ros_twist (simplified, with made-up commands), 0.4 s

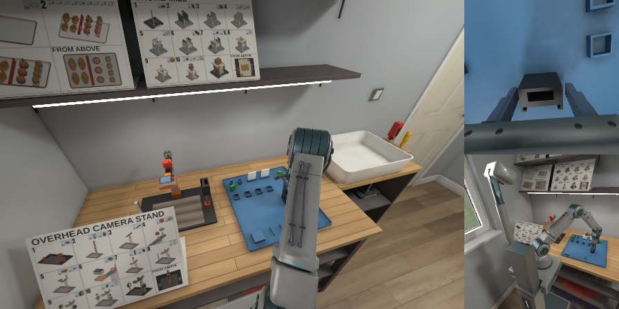R 525 -341 50, 0 0 -100, 100 -8 0, 72. Base. Camera 7 124 775, 77 -24 -59, -30 -96 0

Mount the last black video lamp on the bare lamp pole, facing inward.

twist: {linear: {x: 0.000, y: 0.000, z: -0.003}, angular: {x: 0.00, y: 0.00, z: 0.02}}
gripper: {position: 0.032}
cmd_vel: {linear: {x: 0.000, y: 0.000}, angular: {z: 0.000}}
